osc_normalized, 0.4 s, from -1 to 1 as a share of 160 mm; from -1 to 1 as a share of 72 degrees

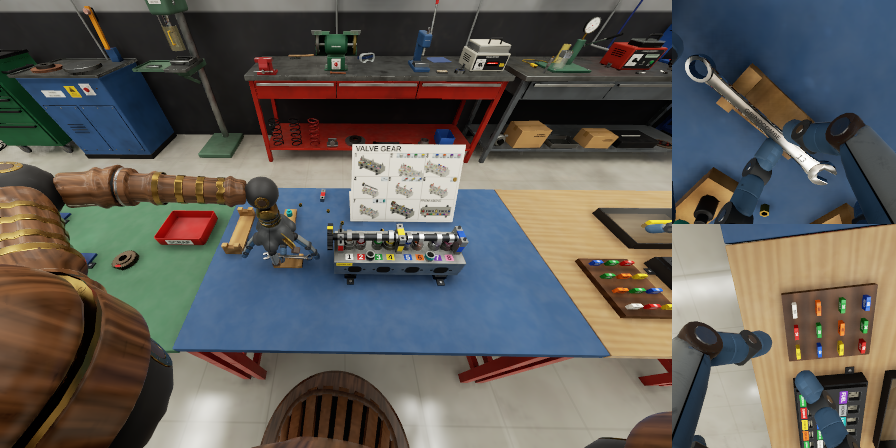R 500 -796 257, 0 0 -100, 74 -67 0, 39, tips 0 -29 179, 145 0 158, 0 29 178, -140 0 163. L 506 271 41, 0 0 -100, -99 -16 0, 7, tips 0 12 177, 118 0 176, 0 -14 178, -128 0 171. Base. Head 10 48. Camera 112 12 692, 65 12 -75, 18 -98 0

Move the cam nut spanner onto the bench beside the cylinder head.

[0.000, 0.000, 0.000, 0.000, 0.000, 0.000, 0.60, 0.000, 0.000, 0.000, 0.000, 0.000, 0.000, 0.000, 0.000, 0.000, 0.000, 0.000, 0.000, 0.004, -0.001, 0.082, 0.000, 0.000, 0.000, 1.00, 0.000, 0.000, 0.000, 0.000, 0.000, 0.000, 0.000, 0.000, 0.000, 0.029, 0.000, 0.019, 0.000, 0.000, 0.000, 0.000, 0.000]
